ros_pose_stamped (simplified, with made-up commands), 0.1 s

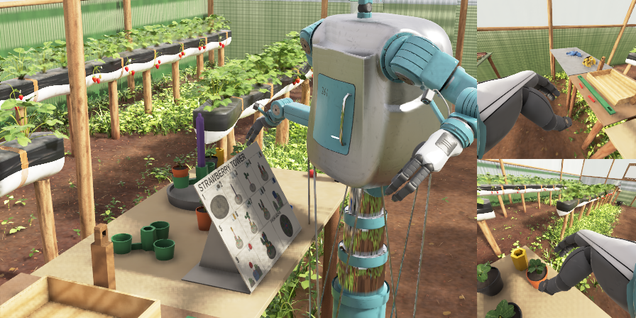R 80 -709 857, 53 -22 -82, -39 -92 0, 71, tips 15 3 124, 21 90 125, 4 90 125. L 280 522 1111, 49 -41 -76, -65 -76 0, 53, tips 15 -13 124, 21 -81 125, 4 -81 125. Base. Camera 967 1468 1520, -34 -89 -30, -93 36 0
right_pose: {position: {x: 0.0795, y: -0.7086, z: 0.8572}, orientation: {x: 0.935, y: -0.191, z: 0.293, w: 0.060}}
right_gripper: {position: 0.0714}
right_thumb: {thumb_x: 0.0153, thumb_y: 0.0032, thumb_z: 0.1242}
right_index: {index_x: 0.0213, index_y: 0.0896, index_z: 0.1254}
right_middle: {middle_x: 0.0039, middle_y: 0.0897, middle_z: 0.1254}
left_pose: {position: {x: 0.2799, y: 0.5220, z: 1.1113}, orientation: {x: 0.882, y: -0.323, z: 0.323, w: 0.117}}
left_gripper: {position: 0.0531}
left_thumb: {thumb_x: 0.0153, thumb_y: -0.0128, thumb_z: 0.1243}
left_index: {index_x: 0.0208, index_y: -0.0806, index_z: 0.1253}
left_middle: {middle_x: 0.0039, middle_y: -0.0812, middle_z: 0.1254}
base: {forward: 0.0000, left: 0.0000, turn_left: 0.000}

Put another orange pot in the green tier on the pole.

right_pose: {position: {x: 0.0920, y: -0.7133, z: 0.8379}, orientation: {x: 0.935, y: -0.191, z: 0.293, w: 0.059}}
right_gripper: {position: 0.0718}
right_thumb: {thumb_x: 0.0154, thumb_y: 0.0033, thumb_z: 0.1242}
right_index: {index_x: 0.0212, index_y: 0.0898, index_z: 0.1253}
right_middle: {middle_x: 0.0039, middle_y: 0.0899, middle_z: 0.1255}
left_pose: {position: {x: 0.2800, y: 0.5219, z: 1.1113}, orientation: {x: 0.882, y: -0.323, z: 0.323, w: 0.117}}
left_gripper: {position: 0.0534}
left_thumb: {thumb_x: 0.0154, thumb_y: -0.0126, thumb_z: 0.1243}
left_index: {index_x: 0.0208, index_y: -0.0809, index_z: 0.1253}
